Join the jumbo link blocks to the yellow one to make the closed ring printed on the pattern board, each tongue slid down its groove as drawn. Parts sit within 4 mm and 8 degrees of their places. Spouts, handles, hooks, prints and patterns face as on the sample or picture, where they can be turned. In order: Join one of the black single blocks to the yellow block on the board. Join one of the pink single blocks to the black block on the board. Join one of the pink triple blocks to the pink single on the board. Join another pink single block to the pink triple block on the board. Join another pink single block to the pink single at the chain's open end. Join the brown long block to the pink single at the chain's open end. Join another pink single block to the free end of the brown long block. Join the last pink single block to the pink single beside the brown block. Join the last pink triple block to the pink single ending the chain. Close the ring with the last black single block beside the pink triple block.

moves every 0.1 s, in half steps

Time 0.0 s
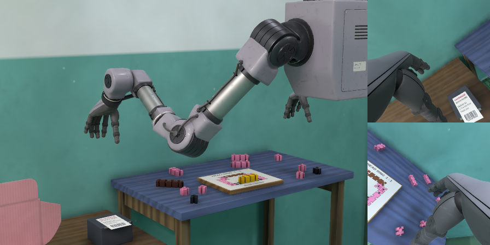C510 R612592785500600500443500582096t515488623i526605624m505606625r484606622l460602603e682486749 L438592695500600500557500418096t515512623i526395624m505394625r484394622l460398603e502578624

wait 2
Rr501490501l500498501
Rr504458494l505476507
Rr505437467l511447495
Rr503451447l512441467
Rr501479455l507464454
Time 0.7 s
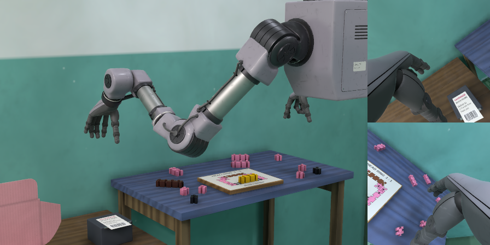C510 R612592785500600500443500582096t515488623i526605624m505606625r489549601l469559605e682486749 L438592695500600500557500418096t515512623i526395624m505394625r484394622l460398603e502578624

Rl501491467
Rr500500493l499501486
Rl500501494
R500504498t500503501i500497501m500496500 L521508497500504500500
R499508496t500507501i499493501m500493500 L553518493500510502500
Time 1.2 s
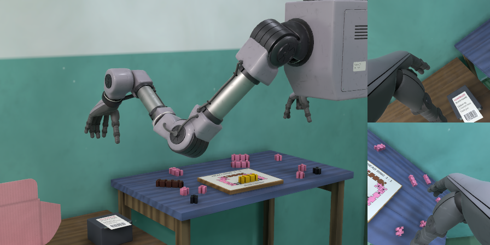C510 R612592785500600500443500582096t515488623i526605625m505605625r489540566l473538560e682486749 L439592695500600500556500417096t515512623i526395624m505394625r484394622l460398603e503579623

R497518492500504500500t500510501i499490501m500490500 L587528484498514502500
R493528489500506500500t500511500i499490500m500490500 L608530477498518502500
R492538487500508500500t500510500i499491500m500489500 L620526467500520500500
R492544485500508500500t500510500i499490500m500489500 L627520458500522500500
R492540483500508500500t500510500i499490500m500489500 L624512451500520500500
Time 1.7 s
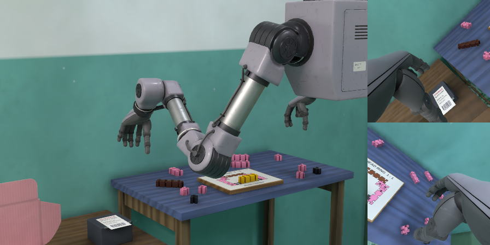C510 R610600781500600500448500585069t515505624i524588626m505589625r489540566l473538560e673487753 L468599687497600499542501409096t515512623i526395624m505394625r484394622l460398603e518590607

R492534485500506500500t500511500i499490500m500489500 L623504447500520498500
R493524489500504500500t500511500i499490500m500490500 L611496447500518498500
R497516493t500510500i499490500 L590492452500514498500
R498508498t500504500i500495500m500495500 L561492468500510498500
Rt500502500i500496500m500496500 L526496486
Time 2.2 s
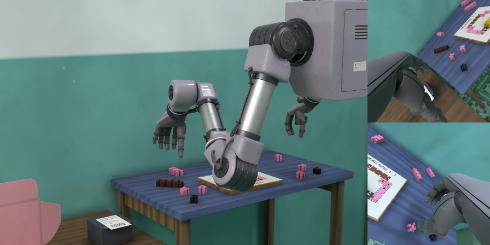C510 R609606779500600500451500587041t515519624i523574626m505575625r489540566l473538560e665490756 L493598675497600500529501404096t515512623i526395624m505394625r484394622l460398603e532593590

Rt500499500m500499500
Rt500508499i500494499m500496499r500500499l500500499
Rt500501500i500500499m500499500r500501500
Rt500503500i500499500m500498500 B500500503
Rt500499500i500503500m500501500 B499499509
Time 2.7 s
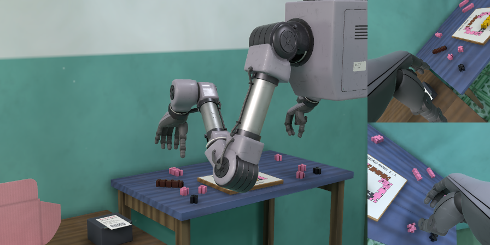C510 R608606779500600500450500587033t515522624i523570625m505571625r489540566l473538559e665490756 L494598674497600500528501404096t515512623i526395624m505394625r484394622l460398603e532593589

B499497519
Rr500499500l500500501 B499495528
B498494537
B497493546
B497492553
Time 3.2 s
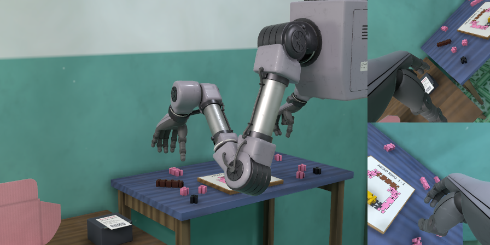C510 R594606779500600500441500580035t515522624i523572625m505572625r489540566l473538560e653490762 L493598661497600500539501408096t515512623i526395624m505394625r484394622l460398603e540593581

B497490560
B497489565
B496489570
B496489575
B496488578
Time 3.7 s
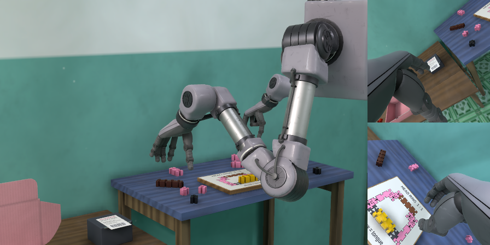C510 R563606772500600500422500563035t515522624i523572625m505572625r489540566l473538560e625490771 L496598632498600499561501421096t515512623i526395624m505394625r484394622l460398603e562593567

B496487578
B496487579
B496487580
B496488579
B496488577
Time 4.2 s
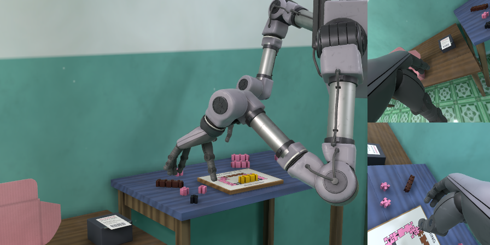C510 R531606755500600500407500537035t515522624i523572625m505572625r489540566l473538560e590490772 L508598602498600499582501443096t515512623i526395624m505394625r484394622l460398603e591593559

B497488574
B497489567
B497490562
B497492555
B497493548
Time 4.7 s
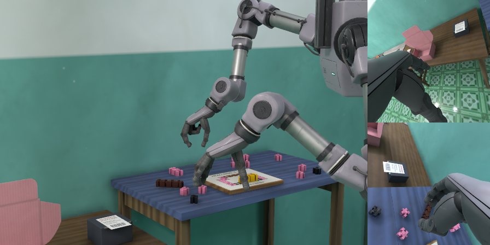C510 R509606734500600500401500512035t515522624i523572625m505572625r489540566l473538560e562490765 L525598580498600498594501465096t515512623i526395624m505394625r484394622l460398603e615593559

B498494540
B498495531
B499497522
B499498513
hold
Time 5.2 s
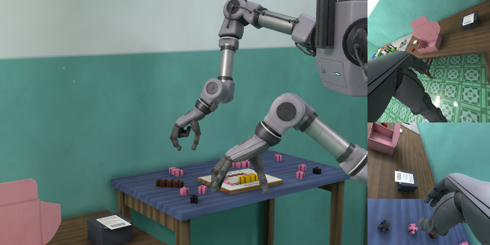C510 R502606723500600500400500502035t515522624i523572625m505572625r489540566l473538560e550490760 L534598571498600498597501475096t515512623i526395624m505394625r484394622l460398603e626593560

hold
hold
hold
hold
hold
R500494500e500494500 L500494500e500494500
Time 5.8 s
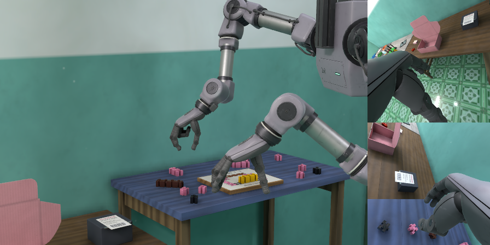C510 R502606723500600500400500502035t515522624i523572625m505572625r489540566l473538560e551490760 L534598571499600498597501475096t515512623i526395624m505394625r484394622l460398603e626593561

R500480500e500480500 L500480500e500480500
R500464500e502464500 L500464500e498464498
R500450500e506454503 L500450500e497456495
R500446500e507450505 L500446500e495454493
R498454500e502456500 L500456500e498458498
